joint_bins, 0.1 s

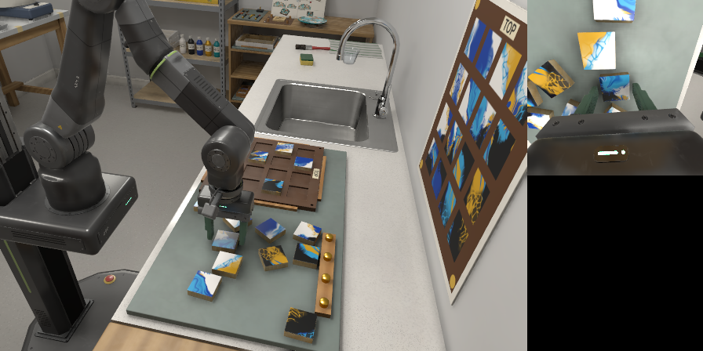R joints 8 37 92 0 51 83, 516 -127 42, 0 0 -100, -100 0 0, 63. Torso joints 487. Base. Camera 676 -714 642, -11 81 -58, 98 17 5

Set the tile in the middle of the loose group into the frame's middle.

128 128 129 128 127 128 92 128 128 128 128
